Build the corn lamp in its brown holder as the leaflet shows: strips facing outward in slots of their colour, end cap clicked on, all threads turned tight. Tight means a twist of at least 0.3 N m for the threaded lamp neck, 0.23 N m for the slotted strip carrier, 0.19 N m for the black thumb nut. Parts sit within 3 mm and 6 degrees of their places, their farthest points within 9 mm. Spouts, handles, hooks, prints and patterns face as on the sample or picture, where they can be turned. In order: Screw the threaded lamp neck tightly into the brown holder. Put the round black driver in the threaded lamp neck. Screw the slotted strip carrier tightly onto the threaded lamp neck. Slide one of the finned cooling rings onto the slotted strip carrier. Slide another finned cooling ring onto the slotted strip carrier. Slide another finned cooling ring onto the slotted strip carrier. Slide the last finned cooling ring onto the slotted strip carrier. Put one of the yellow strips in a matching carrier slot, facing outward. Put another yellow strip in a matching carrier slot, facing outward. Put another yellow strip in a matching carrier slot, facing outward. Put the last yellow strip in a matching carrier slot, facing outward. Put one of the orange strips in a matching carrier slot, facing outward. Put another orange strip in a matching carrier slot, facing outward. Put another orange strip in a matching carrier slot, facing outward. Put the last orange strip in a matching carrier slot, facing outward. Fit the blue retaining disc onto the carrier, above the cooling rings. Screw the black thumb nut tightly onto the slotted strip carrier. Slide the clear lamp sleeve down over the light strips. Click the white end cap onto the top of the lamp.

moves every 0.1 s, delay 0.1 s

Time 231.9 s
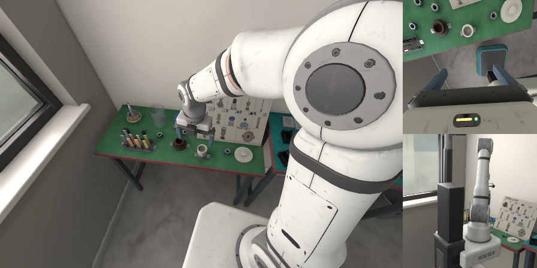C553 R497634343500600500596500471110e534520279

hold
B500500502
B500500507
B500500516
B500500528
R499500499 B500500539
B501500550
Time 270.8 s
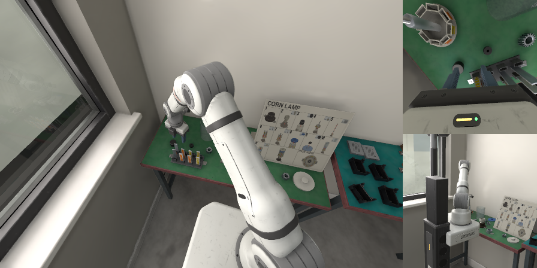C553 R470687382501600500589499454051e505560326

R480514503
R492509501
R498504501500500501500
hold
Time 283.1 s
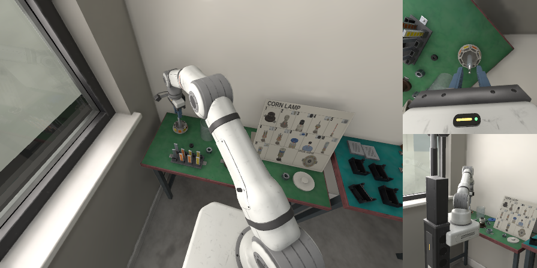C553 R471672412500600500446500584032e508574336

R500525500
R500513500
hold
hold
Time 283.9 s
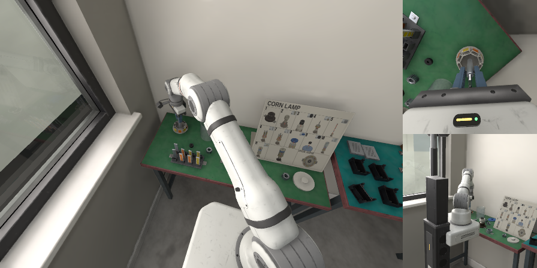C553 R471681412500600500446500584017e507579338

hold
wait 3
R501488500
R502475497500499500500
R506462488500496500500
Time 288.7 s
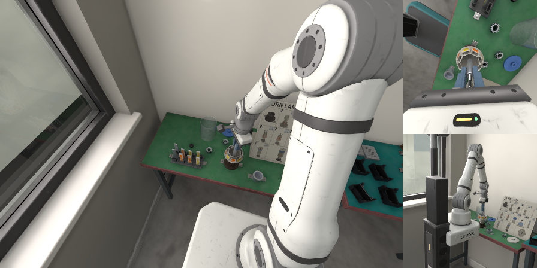C553 R542662354500600500481500598015e545527301

R500501499501560500500
R500501499501560500500
R500501499500560500500
R500501499500560500500
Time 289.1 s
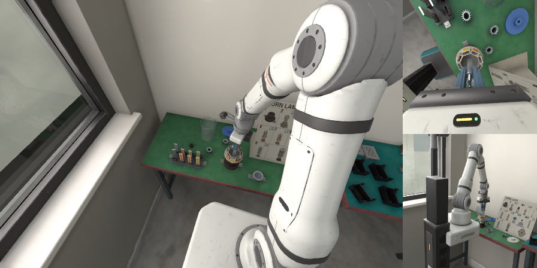C553 R542662354500600500560500580015e545527301

R500501499501560500500
R500501499501560500500
R499501499500560500500
R499501499500561500500
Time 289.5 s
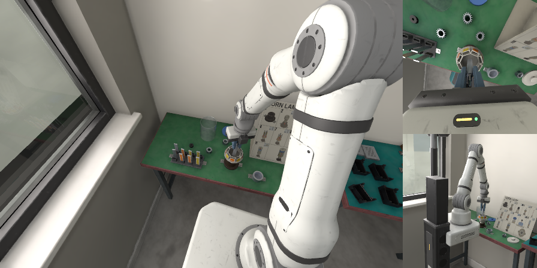C553 R542662354500600500600500509015e545527301

R499501499501560500500
R499501499501560500500
R499501499501560500500
R499501499501560500500
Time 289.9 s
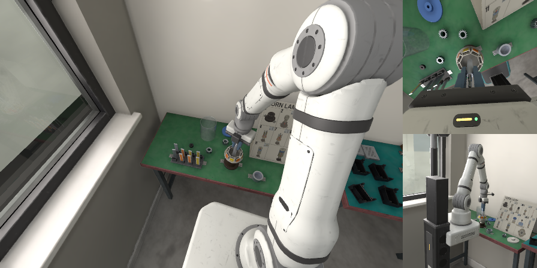C553 R542662354500600500573500432015e545527301

R499501499501560500500
R499501499501560500500
R499501499501560500500
R499501499501560500500
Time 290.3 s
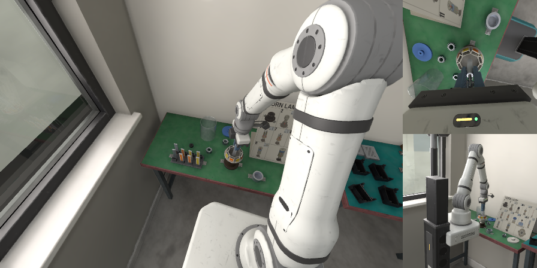C553 R542662354500600500499500400015e545527301

R499501500501560500500
R499501500501560500500
R499501500501560500500
R499501500501557500500
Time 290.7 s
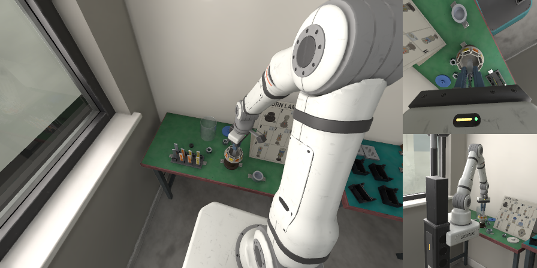C553 R542662354500600500425500434015e545527301

R499501500501537500500
R499501500501515500500
hold
hold
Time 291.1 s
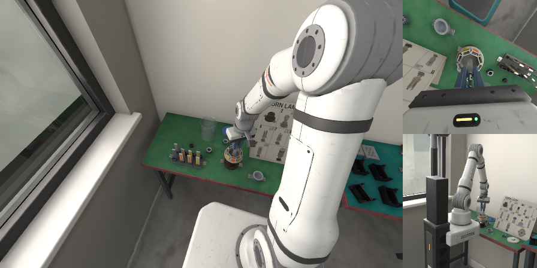C553 R542662354500600500404500471015e545527301

R499501500500500500510
hold
hold
hold
R500500500501488500500
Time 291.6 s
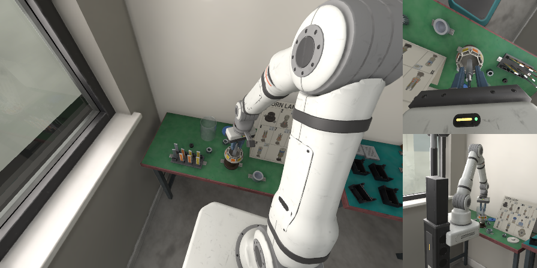C553 R542663354500600500404500471025e545527301

R500499500501466500500
R500499500500448500500
R500500500500442499500
R500500500500441499500
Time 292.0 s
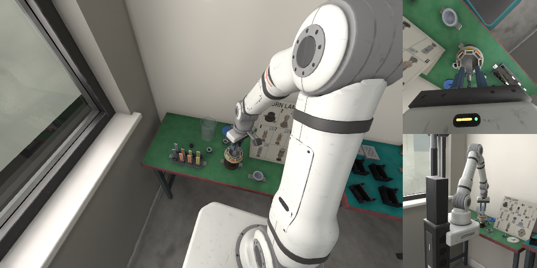C553 R542662354500600500423500436025e545527301

R500500500500440500500
R501499500499440500500
R501500500499441500500
R500500500500441500500
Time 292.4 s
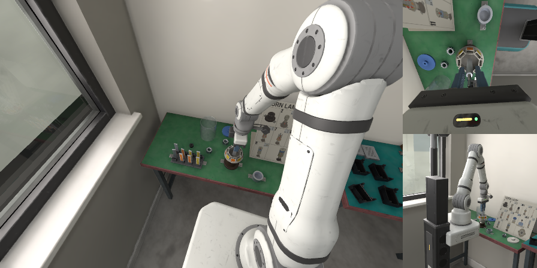C553 R542663354500600500496500400025e545527301

R500500500500441500500
R500499500500441500500
R500500500500441499500
R500500500500440499500
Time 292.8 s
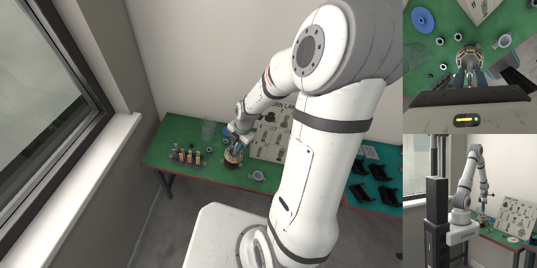C553 R542663354500600500571500429025e545527301

R500500499500440500500
R500499500500441500500
R500499500500441500500
R500500500500441499500
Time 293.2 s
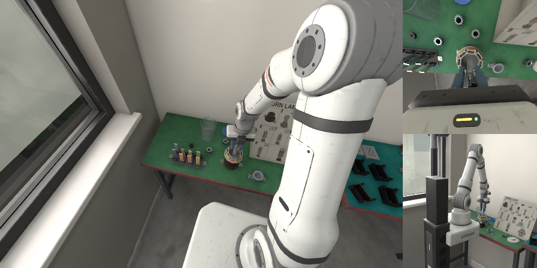C553 R542662354500600500600500505025e545527301

R500500500500441499500
R500500500500440499500
R500499500499440500500
R500500500499441500500
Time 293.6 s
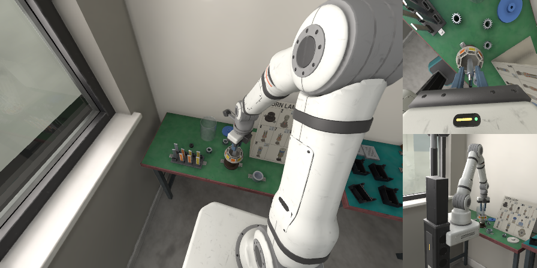C553 R542662354501600500563499577025e545527301

R500500500500441500500
R500500500500441500500
R500499500500440499500
R500500500500440499500
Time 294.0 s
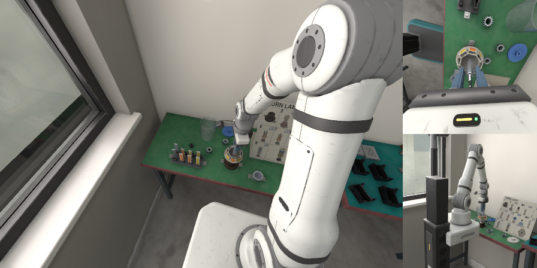C553 R542662354500600500486500599025e545527301

R500500500500441500500
R500500500500441500500
R500499500500441500500
R500499500500453500500
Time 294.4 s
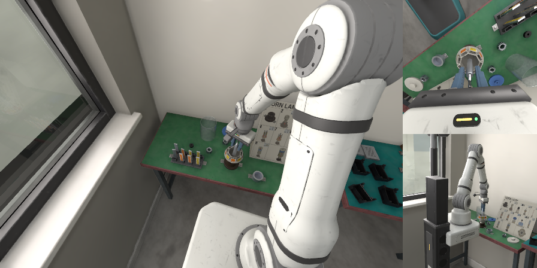C553 R542662354501600500417500556025e545527301

R500500500500475500500
hold
R500500500
R500499499500500500475
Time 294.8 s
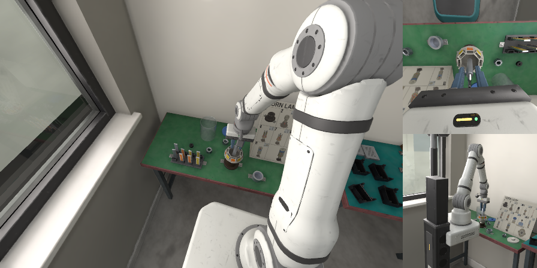C553 R542662354501600500401500516025e545527301

hold
R500500500
hold
hold
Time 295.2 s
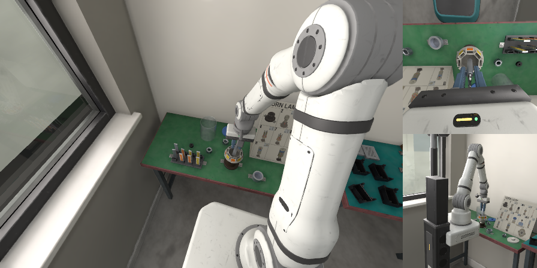C553 R542662354501600500401501516016e545527301

hold
R500500500500513500500
R500500500500535500500
R500500500500552500500
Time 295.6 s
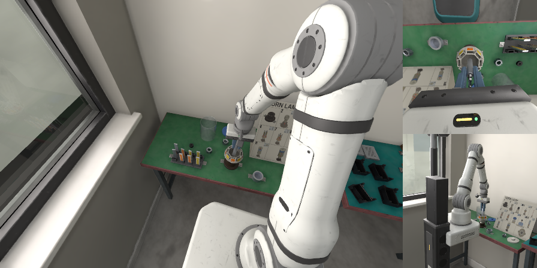C553 R542662354501600500402500521015e545527301

R500500500500558500500
R500500500500559500500
R500500500500559500500
R500500500501559500500
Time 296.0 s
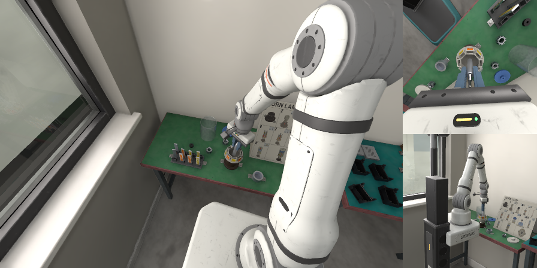C553 R542662354501600500445501583015e545527301

R500500500501559500500
R500500500501560500500
R500500500501560500500
R500500500501559500500
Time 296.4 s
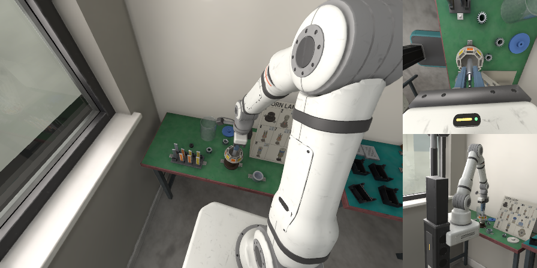C553 R542662354501600499525500597015e545527301

R500500499501559500500
R500500499501559500500
R500500499501559500500
R500500499501559500500
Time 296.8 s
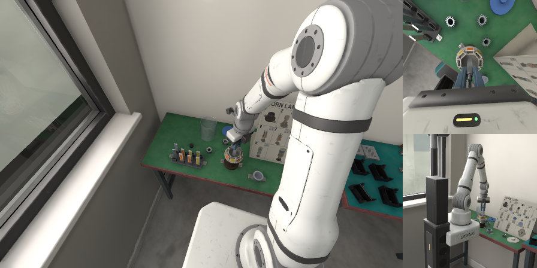C553 R542662354500600499588500547015e545527301

R500500499501560500500
R500500499501560500500
R500500499501559500500
R499500499501559500500
